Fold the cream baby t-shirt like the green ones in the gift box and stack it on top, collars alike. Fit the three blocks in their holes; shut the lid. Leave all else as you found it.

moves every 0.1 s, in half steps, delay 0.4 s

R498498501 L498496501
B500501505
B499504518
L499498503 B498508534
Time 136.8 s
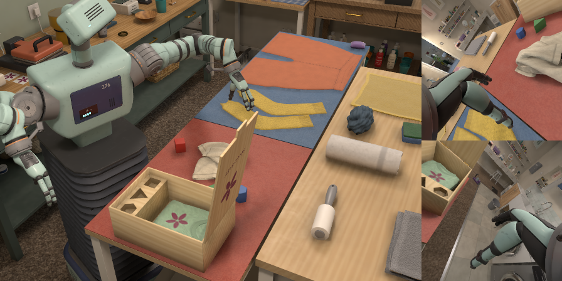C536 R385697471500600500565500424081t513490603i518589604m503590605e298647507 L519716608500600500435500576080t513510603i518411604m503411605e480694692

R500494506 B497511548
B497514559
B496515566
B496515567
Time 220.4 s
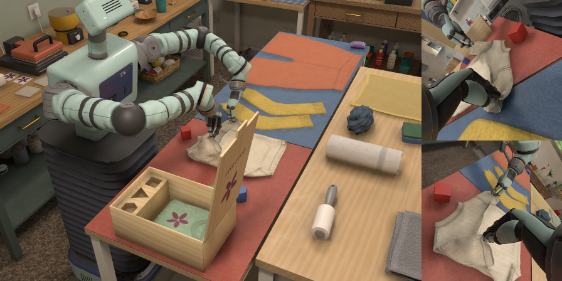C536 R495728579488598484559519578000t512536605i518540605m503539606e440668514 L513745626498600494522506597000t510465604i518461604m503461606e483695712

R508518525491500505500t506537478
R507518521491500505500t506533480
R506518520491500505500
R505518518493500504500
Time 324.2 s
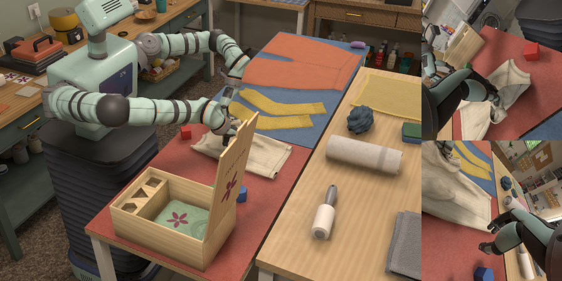C536 R514724543504599490590501544032t513517605i518562605m503562605e429657504 L506727602507599512544486589000t511464605i518457606m503459606e501689686

R509496477498506496500 L479514473509502495500
R502496487 L480516474508502494500
L483516475508504494500
R498496501499502498500 L484518479509504495500
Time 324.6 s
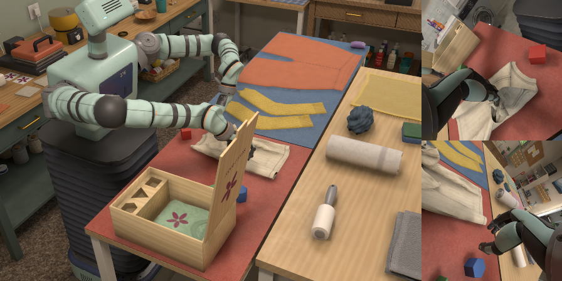C536 R517724535507599489593497537032t513517605i518562605m503562605e428657503 L501730595511597520546477586000t511464605i518457606m503459606e504690676

L485520481507502496500
R496496502500500500500 L487518484507502496500
L489518488504502495500
L492516489504502495500
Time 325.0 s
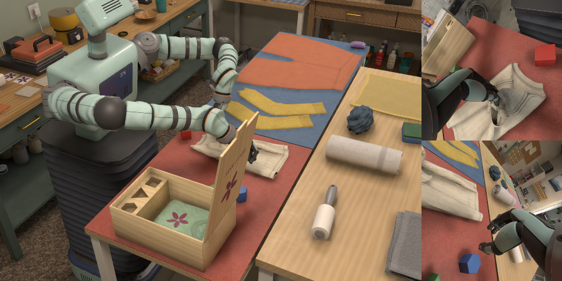C536 R518724533508599488594497535032t513517605i518562605m503562605e428658503 L498734589515595527547469583000t511464605i518457606m503459606e505691667

L491516491505502497500
L492514493504502498500
L495512494504500498500
L496506497
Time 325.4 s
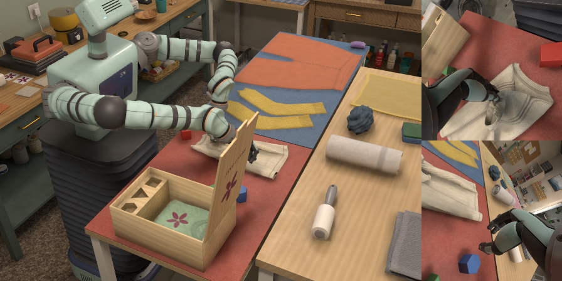C536 R519724533508599488594497535032t513517605i518562605m503562605e428658503 L496739586518593531547464580000t511464605i518457606m503459606e506692662

hold
hold
hold
hold
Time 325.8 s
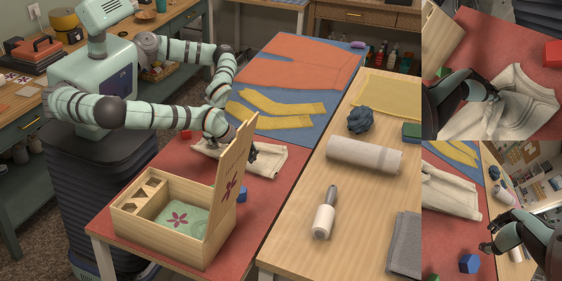C536 R518724533508599488594497535032t513517605i518562605m503562605e428658503 L495742585520592534547461579000t511464605i518457606m503459606e506694659

R498498501
R499498503
L498498501
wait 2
L494500497
L489504492
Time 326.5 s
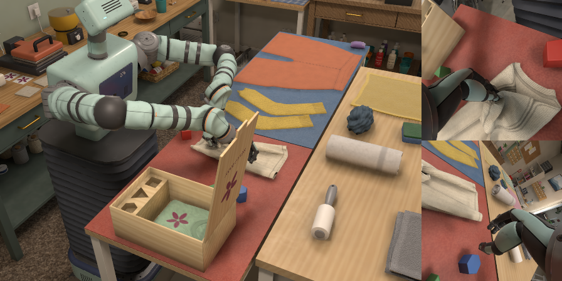C536 R519724533508599488594497535032t513517605i518562605m503562605e429658503 L495743585520592534547461579000t511464605i518457606m503459606e506694659

L488506490
L489506492
L494504497
R496498502
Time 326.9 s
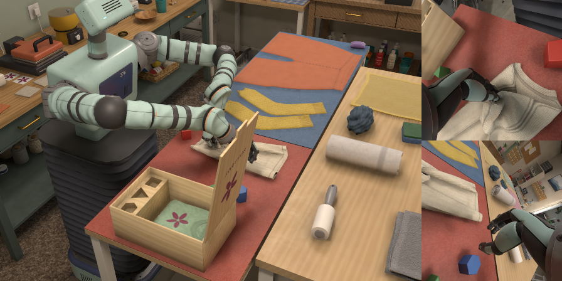C536 R519724533508599488594497535032t513517605i518562605m503562605e429658503 L494743584520592534547461579000t511464605i518457606m503459606e506694658

hold
hold
Lm501507496
Lt503487495i499509496m500501498
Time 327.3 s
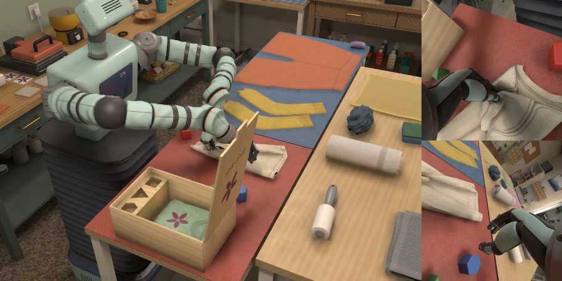C536 R519724533508599488594496535032t513517605i518562605m503562605e429658503 L493745583520592534547461579000t511464605i518457606m503459606e505695657

Lt502505499i500492500m500488500
Lt501517500i499484500m500482500
Lt502520499i499482500m501484499
Lt501518499i499485499m500488499
Lt500509499i500494499
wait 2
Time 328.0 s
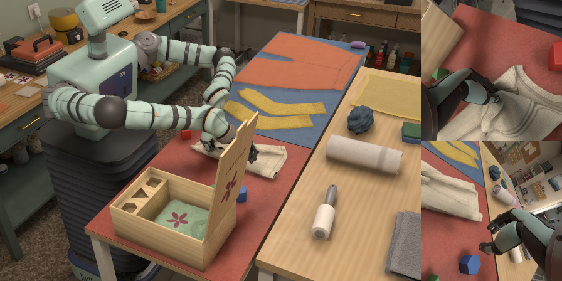C536 R519724533508599488594497535032t513517605i518562605m503562605e429658503 L493745583520592534547461579011t512471605i518448606m503446606e505695657

hold
hold
hold
L497486499t500496500i500501500
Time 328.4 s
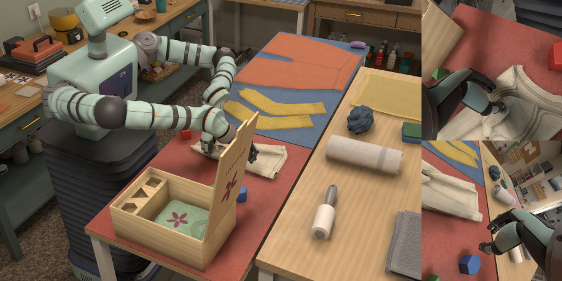C536 R519724533508599488594497535032t513517605i518562605m503562605e429658503 L493745583520592534547461579033t513484604i518438605m503438605e505695657

L496474497t501491499i500505500m500502500
L496466497t501486497i500508498m500504499
L495464498t500502500i500499500m500500501
L496466497
L496472497t499509502m500498501
L497482499
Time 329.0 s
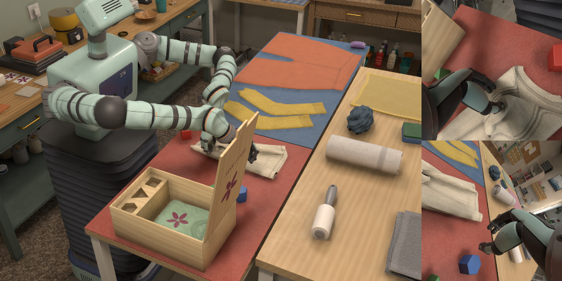C536 R519724533508599488594497535032t513517605i518562605m503562605e429658503 L493741582520592534547461579026t513479604i518441605m503439605e506692656

hold
hold
hold
L509492504497500499500t500501500i500499501m500499500
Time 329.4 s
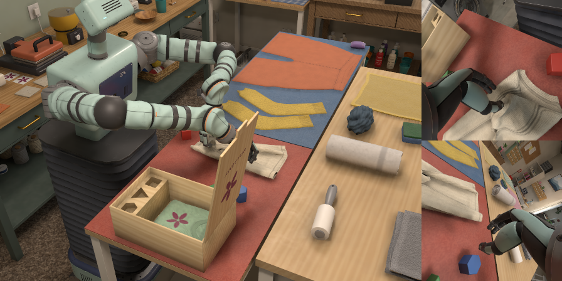C536 R519724533508599488594496535032t513517605i518562605m503562605e429658503 L492735581520592534547461579030t513482604i518439605m503438606e506689656

L523486509493500499500
L529482512491498500500i500499500
L533480512489498501500
L539480514489496501500
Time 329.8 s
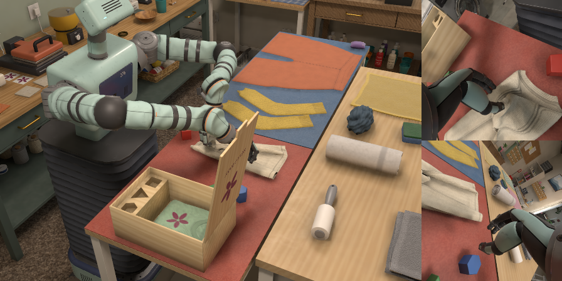C536 R519724533508599488594496535032t513517605i518562605m503562605e429658503 L493735582520592533547461579032t512483605i518438605m503438605e506688656

L543480514488496502500
L547480512487496500500
L551482512487496500500
L554484512485496501500
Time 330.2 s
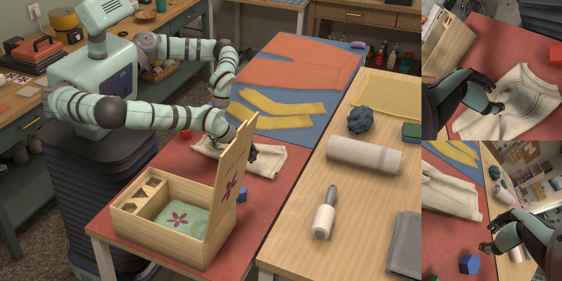C536 R519724533508599488594496535032t513517605i518562605m503562605e429658503 L501731584519595526546468583033t512484605i518437605m503437606e506688663

L556486512483496502500
L559490510485496501500
L561494509484496499500
L559498505486498498500
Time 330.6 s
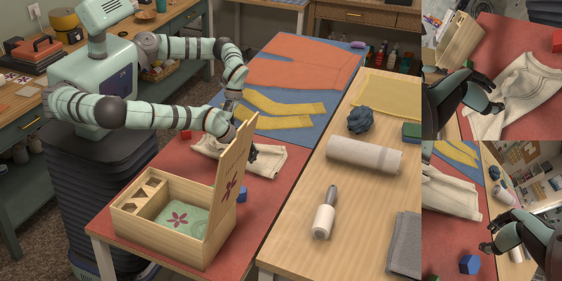C536 R519724533508599488594496535032t513517605i518562605m503562605e429658503 L513728586517597516544478587034t512484605i518437605m503437606e505690669

L559500505488498499500
L558502503488498499500
L557506502487498498500
L555508498489498497500
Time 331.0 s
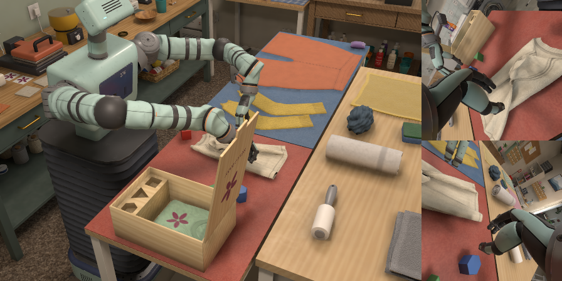C536 R519724533508599488594497535032t513517605i518562605m503562605e429658503 L526727588515599505542489590034t512484605i518437605m503437606e504693672

L554508499489498497500
L548508497490498498500
L546512497490498498500
L541512497492498497500
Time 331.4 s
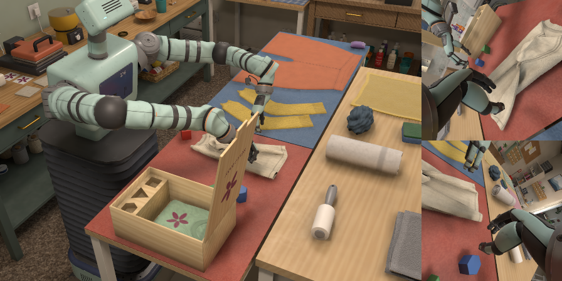C536 R519724533508599488594497535032t513517605i518562605m503562605e429658503 L540729588515599497540497591034t512484605i518437605m503437606e504696669

L535512498494498497500
L530510498495498498500
L523508497495498498500
L512502498
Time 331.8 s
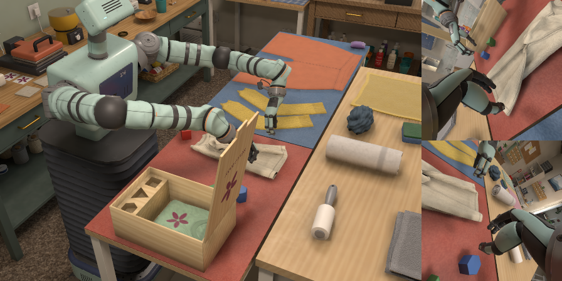C536 R519724533508599488594497535032t513517605i518562605m503562605e429658503 L551732587516598490539503592034t512484605i518437605m503437606e505698663

L502498499499500498500
hold
L496496500
hold
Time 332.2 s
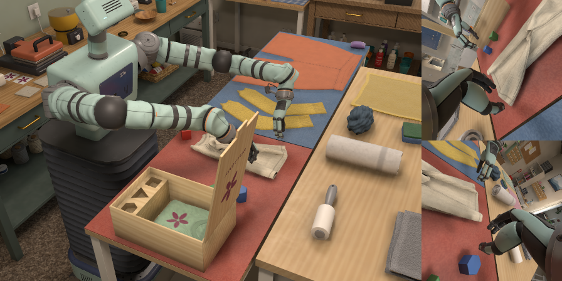C536 R519724533508599488594497535032t513517605i518562605m503562605e429658503 L556734586517598486538506592034t512484605i518437605m503437606e505699659

hold
L496502497501496502500
L495508494502490504500
L492514493500486504500
L492520493500482504500
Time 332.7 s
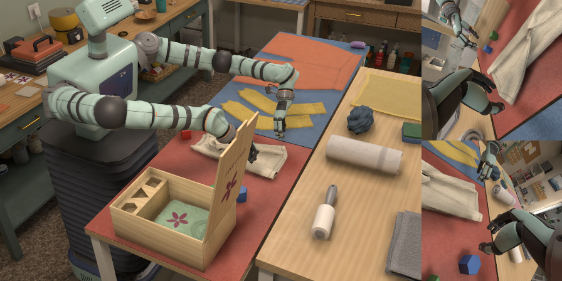C536 R519724533508599488594497535032t513517605i518562605m503562605e429658503 L556734586517598486539506592034t512484605i518437605m503437606e505699659

L492526493501480506500
L493528495501480506500
L494532497502486504500
L494532497501494502500
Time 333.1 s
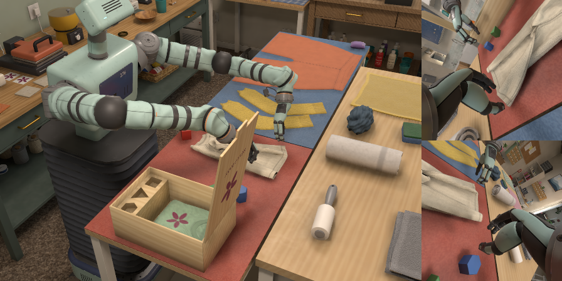C536 R519724533508599488594497535032t513517605i518562605m503562605e429658503 L556738585515598488529507596034t512484605i518437605m503437606e504701660

L495528498
L496522500
L496510500
hold
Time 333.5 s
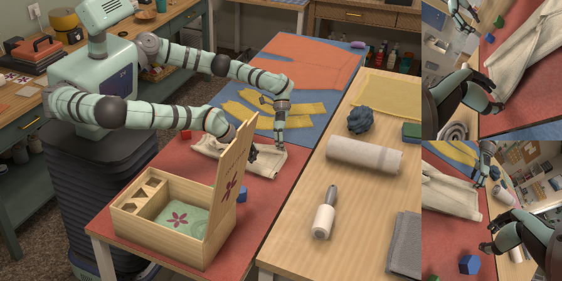C536 R519724533508599488594497535032t513517605i518562605m503562605e429658503 L555746584512599491519507598034t512484605i518437605m503437606e503705660

hold
Lt501501500
Lt502499500m500501500
Lt501495500i500504500m500506500
